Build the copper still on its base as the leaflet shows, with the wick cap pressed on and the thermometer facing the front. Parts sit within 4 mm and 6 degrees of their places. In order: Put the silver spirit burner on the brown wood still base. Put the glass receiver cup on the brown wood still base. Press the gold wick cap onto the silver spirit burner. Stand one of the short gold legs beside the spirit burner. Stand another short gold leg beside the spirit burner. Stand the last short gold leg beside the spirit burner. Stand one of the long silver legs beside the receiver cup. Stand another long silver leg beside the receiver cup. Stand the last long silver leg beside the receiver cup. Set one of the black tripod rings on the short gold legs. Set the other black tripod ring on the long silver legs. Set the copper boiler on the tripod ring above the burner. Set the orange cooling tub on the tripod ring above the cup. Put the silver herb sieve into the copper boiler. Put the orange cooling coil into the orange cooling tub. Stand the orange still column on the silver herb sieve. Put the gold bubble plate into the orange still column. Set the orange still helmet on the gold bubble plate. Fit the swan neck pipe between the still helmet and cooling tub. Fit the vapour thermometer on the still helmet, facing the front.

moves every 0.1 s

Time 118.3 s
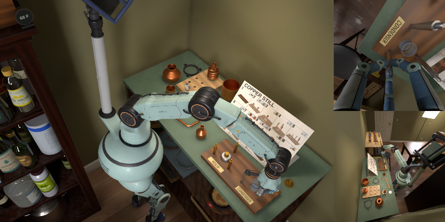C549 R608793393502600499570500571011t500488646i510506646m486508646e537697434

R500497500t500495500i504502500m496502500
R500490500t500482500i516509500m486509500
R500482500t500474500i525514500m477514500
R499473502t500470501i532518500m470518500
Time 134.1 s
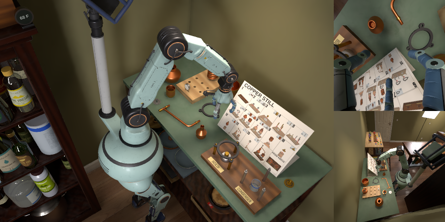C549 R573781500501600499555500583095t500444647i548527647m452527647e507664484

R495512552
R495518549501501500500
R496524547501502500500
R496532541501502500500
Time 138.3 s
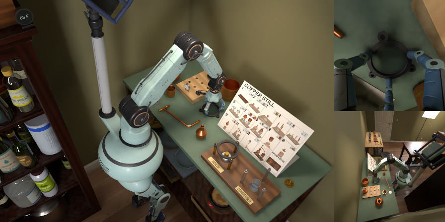C549 R569817537500600501559499580088t500449647i545526646m454526646e524686508

R500471499500502500500
R500464497500503500500
R501457494500503500500
R503453489500503500500
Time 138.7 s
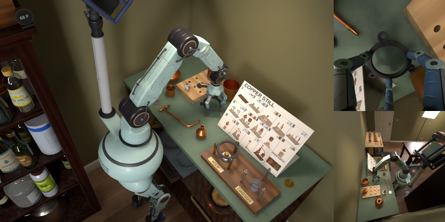C549 R569800535501600501563499578088t500449647i545526646m454526647e518677503

R505451482500504500500
R507455476500505501500
R509460468500505501500
R511467462499505500500
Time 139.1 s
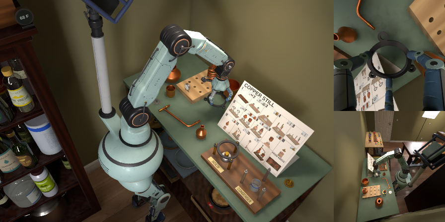C549 R573781523501600501568499573088t500449647i545526646m454526647e510668493

R513475456499505500500
R514482453500505500500
R514489451500506500500
R514494450499506500500
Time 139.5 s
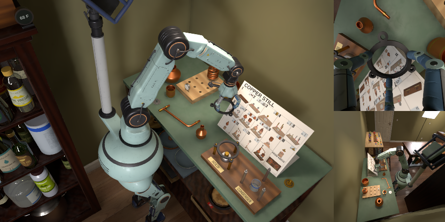C549 R578775506501600501573498568088t500449647i545526646m454526647e508664484

R515497449499505500500
R515499449499505500500
R515500449499506500500
R515500450499506500500
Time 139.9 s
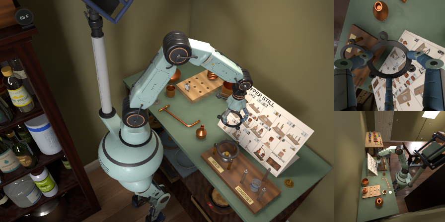C549 R585774483500600501579499562088t500449647i545526646m454526647e511665476

R515499449499506500500
R515499449500506500500
R515499449500506500500
R515500449499505500500
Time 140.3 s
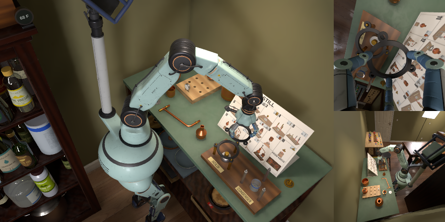C549 R592774458500600501584499554088t500449647i545526646m454526647e516668468

R515499449499505500500
R515499449499505500500
R515500449499505499500
R515501449499505499500
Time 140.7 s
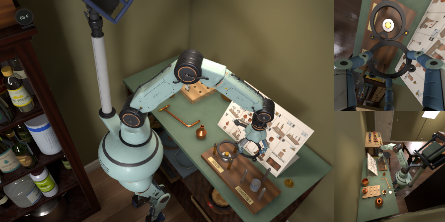C549 R599774436500600501588499547088t500449647i545526646m454526647e523673459

R515502449499505500500
R514503450500505500500
R513506456500504499500
R511508462499503499500
